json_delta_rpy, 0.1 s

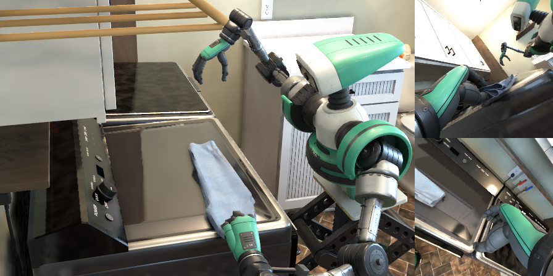R 383 -345 1136, -2 0 -100, 100 1 -2, 68, tips 15 5 124, 21 88 125, 4 88 126, -12 89 122, -28 90 109. L 499 306 988, 0 -90 -43, 1 43 -90, 1, tips 15 -36 126, 23 -52 126, 7 -51 127, -10 -41 57, -22 -41 52. Base. Camera 860 1333 1734, -24 -87 -43, -97 26 1

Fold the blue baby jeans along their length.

{"left": {"position": {"x": -0.3, "y": -1.8, "z": 5.6}, "rotation": {"roll": 1.3, "pitch": 0.1, "yaw": 0.0}, "grip": 0.00}}
